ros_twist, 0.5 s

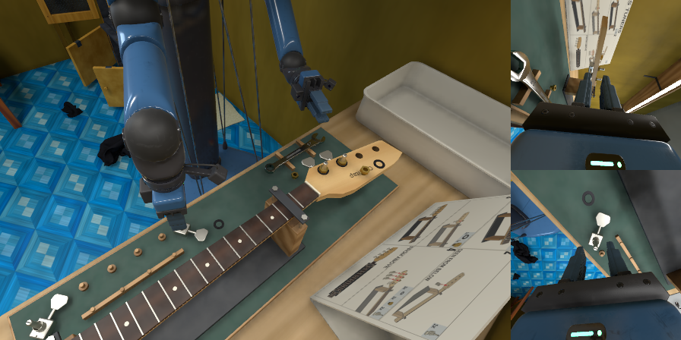R 394 -359 87, 0 0 -100, 88 -47 0, 40. L 406 65 134, 90 -43 0, 0 0 100, 20. Base. Camera 697 -456 605, -44 44 -78, 66 75 6

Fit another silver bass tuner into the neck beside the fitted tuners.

right_twist: {linear: {x: -0.001, y: 0.000, z: -0.055}, angular: {x: 0.00, y: 0.00, z: 0.00}}
right_gripper: {position: 0.030}
left_twist: {linear: {x: 0.000, y: 0.000, z: 0.000}, angular: {x: 0.00, y: 0.00, z: 0.00}}
left_gripper: {position: 0.020}
cmd_vel: {linear: {x: 0.000, y: 0.000}, angular: {z: 0.000}}
